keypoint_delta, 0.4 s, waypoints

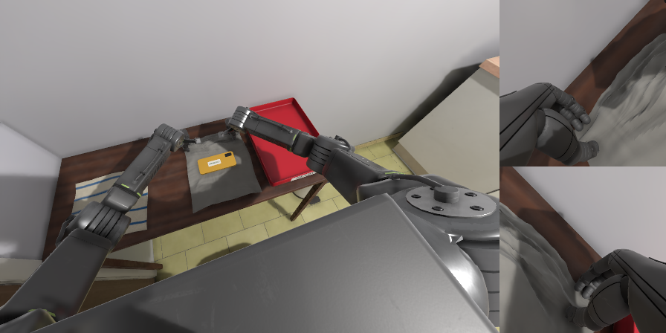R -76 618 518, 0 100 0, -39 -1 92, 20, tips 13 23 105, 17 56 106, 3 55 105, -10 55 102, -23 59 92. L -257 619 457, 0 100 0, 23 0 -97, 21, tips 11 -22 104, 17 -57 105, 3 -56 105, -11 -55 102, -23 -61 92. Base. Camera 631, 0 86 50, 100 0 0

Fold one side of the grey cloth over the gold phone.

R502504494494499511506499484t500506500i500489499m500492500r500490500l500493500 L503504494497500509502500490t501495500i500504500m500506500r500509500l500508500 B500500500
